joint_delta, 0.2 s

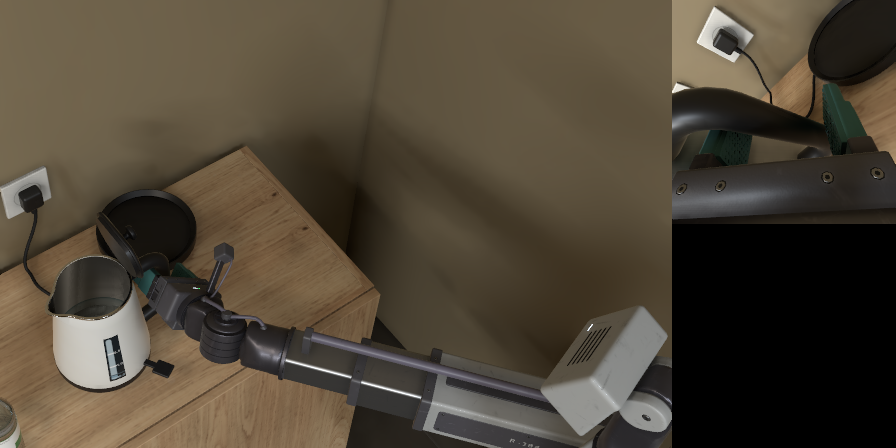R joints -38 86 86 -66 -40 -71, 676 358 153, 97 1 -26, -15 -79 -59, 63. Torso joints 532. Camera -214 861 1695, 42 -42 -80, -61 -79 9

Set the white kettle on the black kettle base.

R515499499503519527493
